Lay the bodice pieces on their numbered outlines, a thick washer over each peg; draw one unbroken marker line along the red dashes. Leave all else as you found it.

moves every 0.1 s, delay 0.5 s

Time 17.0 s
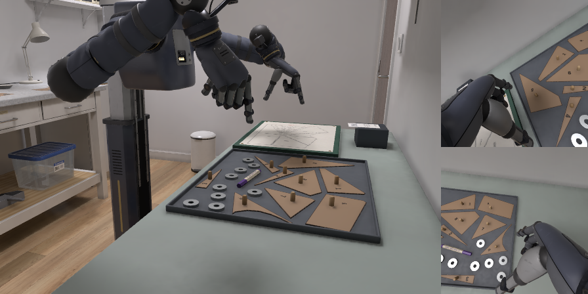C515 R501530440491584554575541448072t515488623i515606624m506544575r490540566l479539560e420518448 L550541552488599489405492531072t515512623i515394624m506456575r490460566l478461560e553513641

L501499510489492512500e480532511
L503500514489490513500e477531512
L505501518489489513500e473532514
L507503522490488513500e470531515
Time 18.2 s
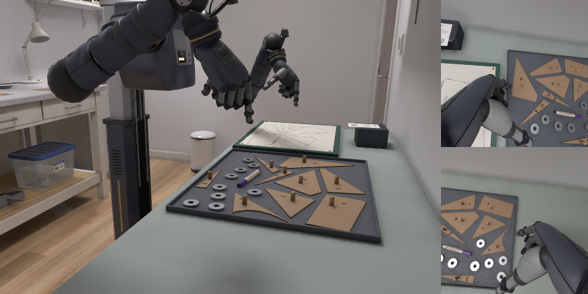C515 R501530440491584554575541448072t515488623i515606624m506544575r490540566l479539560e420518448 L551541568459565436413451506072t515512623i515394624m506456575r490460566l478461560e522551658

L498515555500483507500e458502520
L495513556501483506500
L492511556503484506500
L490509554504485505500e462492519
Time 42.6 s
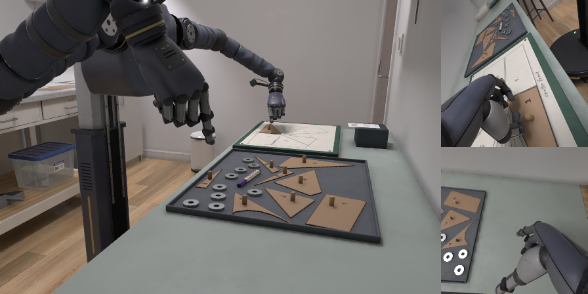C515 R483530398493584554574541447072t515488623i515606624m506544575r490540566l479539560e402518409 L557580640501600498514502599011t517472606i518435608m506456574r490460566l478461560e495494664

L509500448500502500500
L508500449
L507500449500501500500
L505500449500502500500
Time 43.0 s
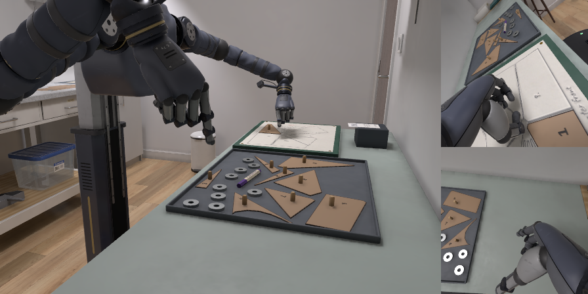C515 R483530398493584554574541446072t515488623i515606624m506544575r490540566l479539560e402518409 L562580618501600498516502599011t517472606i518435608m506456574r490460566l478461560e498506662

L504500449e519518478
L503499449500501500500
L503499450500502499500
L501500450
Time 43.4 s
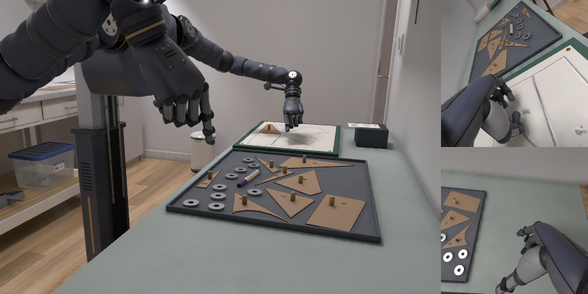C515 R483530398493584554574541446072t515488623i515606624m506544575r490540566l479539560e402518409 L565580595501600498518501598011t517472606i518435608m506456574r490460566l478461560e504518654

L500500450500501500500
L499500451500501500500
L498500451500502500500
L497499451
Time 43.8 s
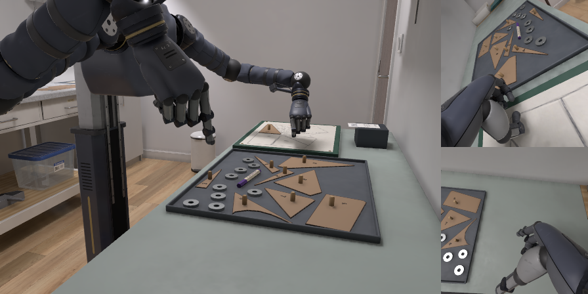C515 R483530398493584554574541446072t515488623i515606624m506544575r490540566l479539560e402518409 L567580573501600499521501598011t517472606i518435608m506456574r490460566l478461560e512526643

L497499451500501500500
L495500452500501500500
L494500452500502499500
L493500452500502499500e512503466
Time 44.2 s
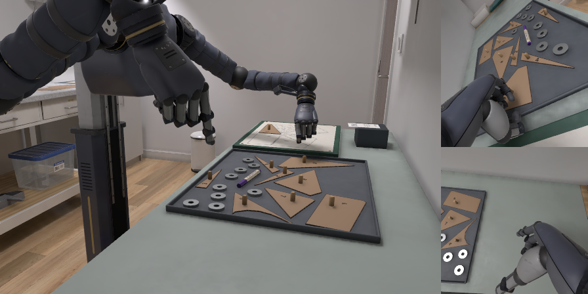C515 R483530398493584554574541446072t515488623i515606624m506544575r490540566l479539560e402518409 L566580551500600499523501597011t517472606i518435608m506456574r490460566l478461560e520532630

L492499452
L490499452500501500500
L489500453500502500500
L489500454
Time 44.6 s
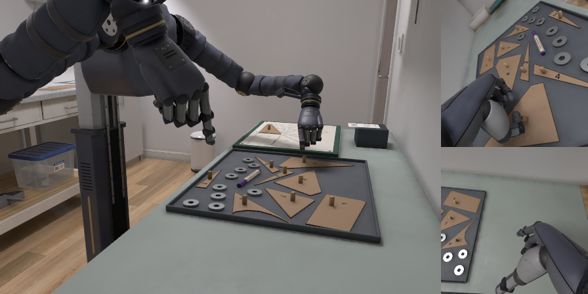C515 R483530398493584554574541446072t515488623i515606624m506544575r490540566l479539560e402518409 L564580529500600500525500597011t517472606i518435608m506456574r490460566l478461560e525536614

L489500455499501500500
L489503463500501500500
L491506472
L495509484
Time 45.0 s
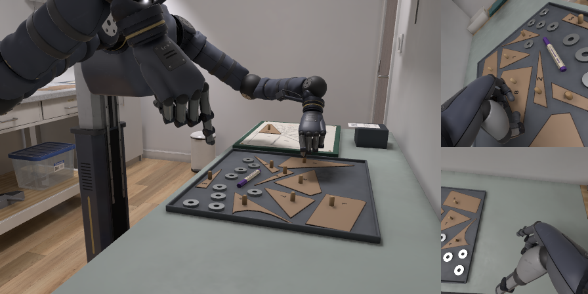C515 R483530398493584554574541446072t515488623i515606624m506544575r490540566l479539560e402519409 L559580508500600500527500596011t517472606i518435608m506456574r490460566l478461560e529537598

L498510494
L499507499499501500500
L500502500
hold
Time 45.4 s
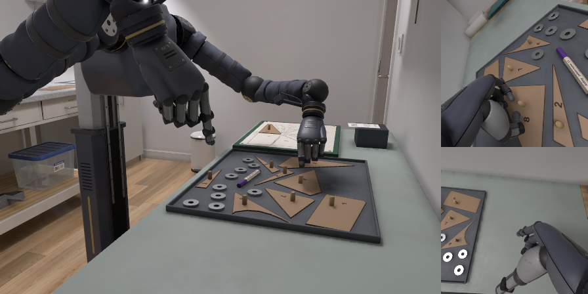C515 R483530398493584554574541446072t515488623i515606624m506544575r490540566l479539560e402518409 L555581492500600501529500596011t517472606i518435608m506456574r490460566l478461560e529537584

hold
L500506500
L501512500
L500515501
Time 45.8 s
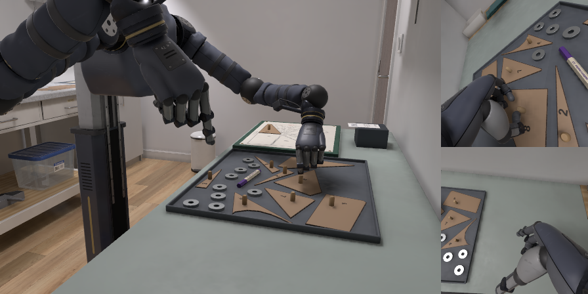C515 R483530398493584554574541447072t515488623i515606624m506544575r490540566l479539560e402519409 L554584490500600500530500596011t517472606i518435608m506456574r490460566l478461560e528538582

L500514501500499499500
L500508500
L500502500500500500500
hold
Lt500496500i500504500
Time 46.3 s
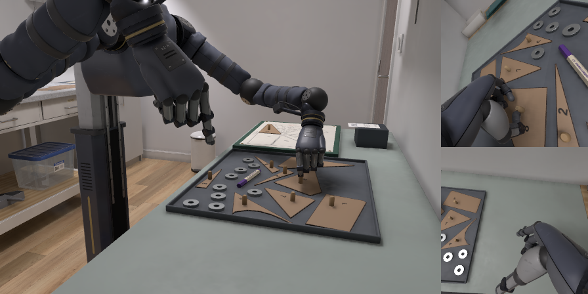C515 R483530398493584554574541447072t515488623i515606624m506544575r490540566l479539560e402519409 L554587490500600500530500596011t517472606i518435608m506456574r490460566l478461560e527540581

Lt500495500i500505500
Li500505500
Li501505500
Lt500498500i501505500
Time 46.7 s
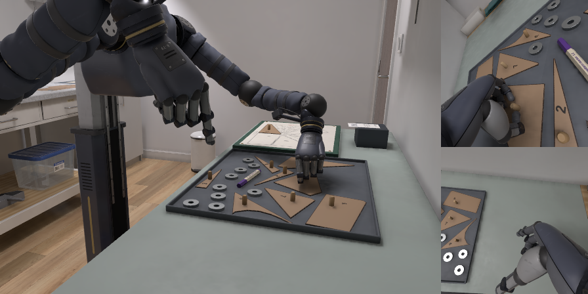C515 R483530398493584554574541447072t515488623i515606624m506544575r490540566l479539560e402519409 L554590490500600500529500596011t517472606i518435608m506456574r490460566l478461560e526540581

L500500500t500498500i501505500
Lt500501500i500501499
Lt500500499i500502498m500500499r500500499l501500499
Lm500500497r500500497l501500497
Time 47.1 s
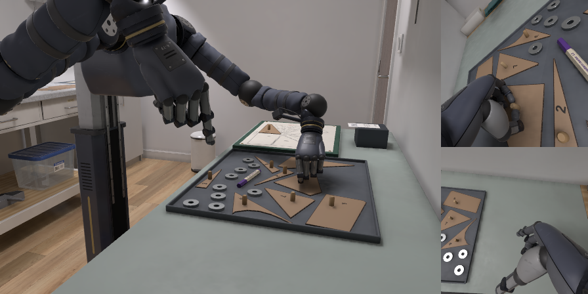C515 R483530398493584554574541447072t515488623i515606624m506544575r490540566l479539560e402519409 L554590490500600500529500596005t517467606i518439608m506456574r490460566l478461560e526540581

Lt500497499i500503499
Lm500500497r500500497l500500497
Lm500500497r500499498l500499498
Lr500499498
L500499500l500499499
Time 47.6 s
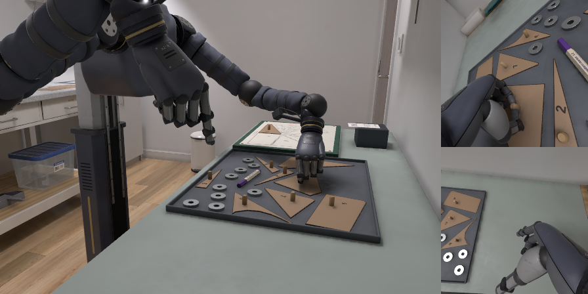C515 R483530398493584554574541447072t515488623i515606624m506544575r490540566l479539560e402519409 L554590490500600500529500596003t517467606i519443608m506456572r490460565l479461559e526540581

L500494500
L500486500
L500473500
L500463500
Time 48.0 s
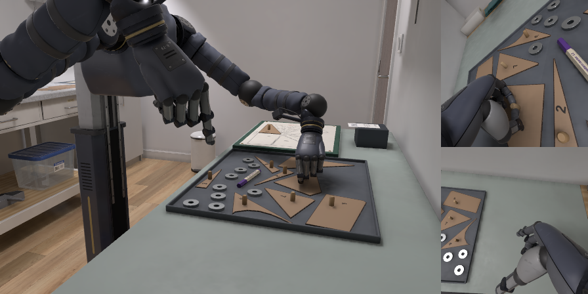C515 R483530398493584554574541447072t515488623i515606624m506544575r490540566l479539560e402519409 L554590490500600500529500596002t517466606i518443608m506456569r490459561l479460555e526540581

L500462502e511484505
L500466505
L501477514500498500500
L502489525500496500500
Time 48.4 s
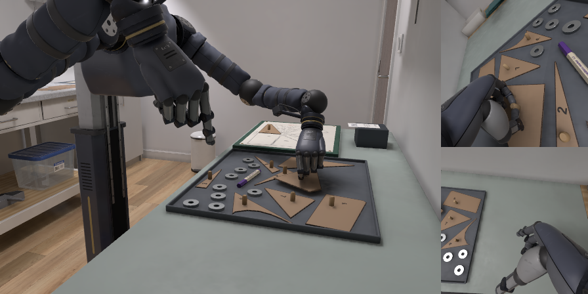C515 R483530398493584554574541447072t515488623i515606624m506544575r490540566l479539560e402519409 L554584490500600500529500596002t517466606i518443608m506456568r490459561l479460555e528539582

L503496539499494501500
L504499549499493501500
L505500553499493500500
L505500553499492500500
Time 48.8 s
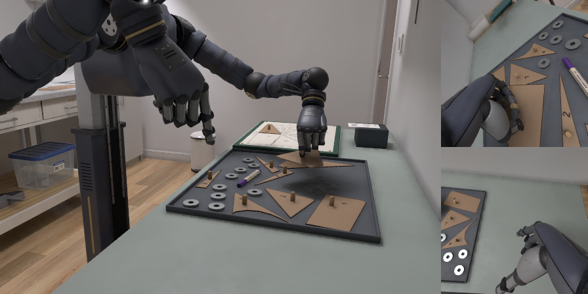C515 R483530398493584554574541447072t515488623i515606624m506544575r490540566l479539560e402518409 L555570493501600500528500596002t517466606i518443608m506456568r490459561l479460555e532533586

L504500554500492501500
L504500554500492501500
L505500554499492500500
L505501554499493500500
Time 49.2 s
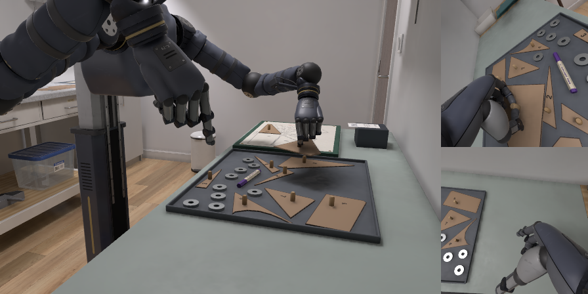C515 R483530398493584554574541447072t515488623i515606624m506544575r490540566l479539560e402518409 L557569512501600498518502598002t517466606i518443608m506456568r490459561l479460555e529535606

L505501554500493501500
L505500554500492501500
L504500553500492500500
L504500553499492500500e476472537
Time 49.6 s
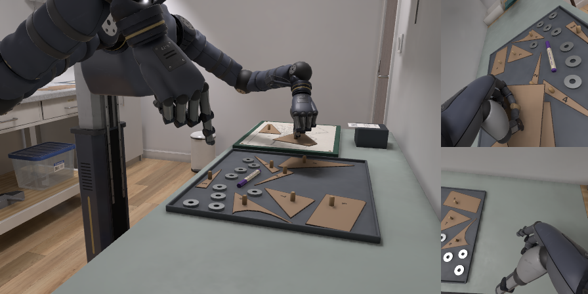C515 R483530398493584554574541447072t515488623i515606624m506544575r490540566l479539560e402518409 L559569536501600497505503600002t517466606i518443608m506456568r490459561l479460555e521533627

L505500554499492500500
L505500554500492500500
L504501551500493501500
L504502546499494501500
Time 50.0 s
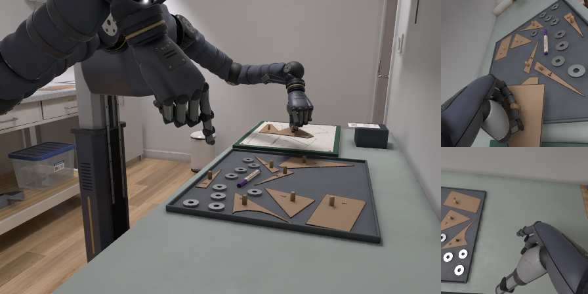C515 R483530398493584554574541447072t515488623i515606624m506544575r490540566l479539560e402518409 L561569560501600496494504600002t517466606i518443608m506456568r490459561l479460555e511525646

L503508534499495500500
L502517522500496500500
L501527510
L500532503
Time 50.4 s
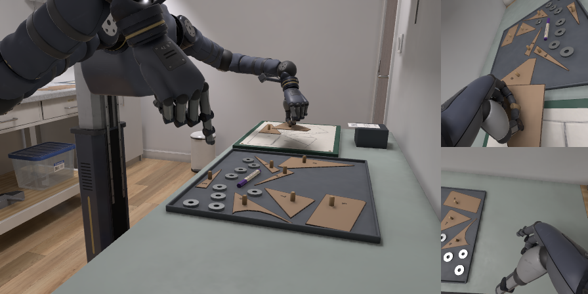C515 R483530398493584554574541447072t515488623i515606624m506544575r490540566l479539560e402519409 L563569583501600495482505598002t517466606i518443608m506456568r490459561l479460555e501511659

L500526500
L500516500
L499508500
hold
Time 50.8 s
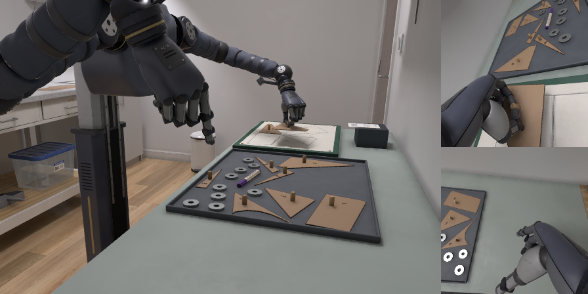C515 R483530398493584554574541447072t515488623i515606624m506544575r490540566l479539560e402518409 L564576594501600494476506597002t517466606i518443608m506456568r490459561l479460555e498507661

hold
hold
L501503499503499499500
L502506498505499498500
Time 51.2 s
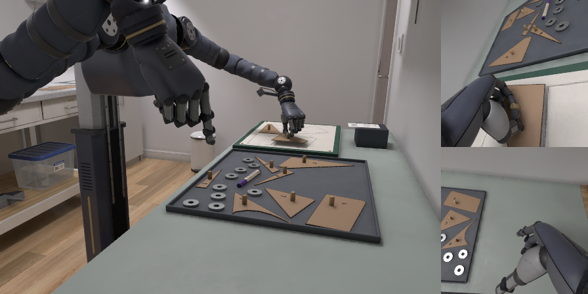C515 R483530398493584554574541447072t515488623i515606624m506544575r490540566l479539560e402518409 L564584594501600495477506597002t517466606i518443608m506456568r490459561l479460555e498512660

L501506498503499499500
L500505499
hold
hold
hold
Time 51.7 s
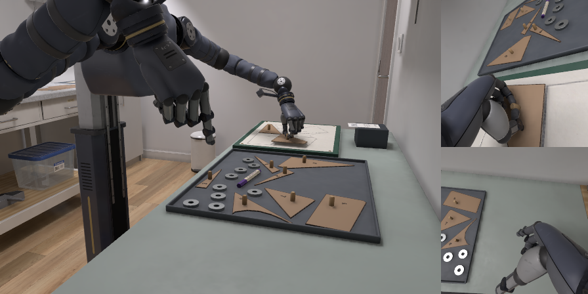C515 R483530398493584554574541447072t515488623i515606624m506544575r490540566l479539560e402518409 L565585594502600498476503597002t517466606i518443608m506456568r490459561l479460555e498513659

Lt500499499i500501499
L500500500t500500499i500501500
Lt500502500i500499500
Lt500503500i500497500
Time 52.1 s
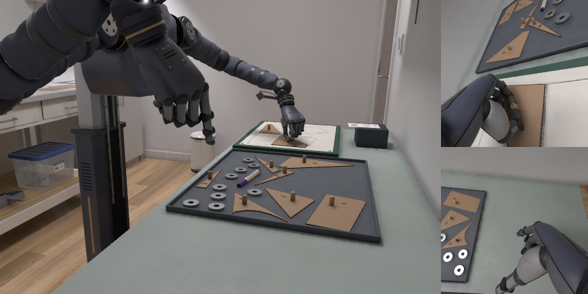C515 R483530398493584554574541447072t515488623i515606624m506544575r490540566l479539560e402518409 L565587593503600499475502597002t517466606i518443608m506456568r490459561l479460555e499514659

Lt500504501i500496500
Lt500505501i499493500m500500502r500500501l500500501
Lt500502500m500500504r500500502l500500502
Lm500500504
Lm500500503r500500502l500500502
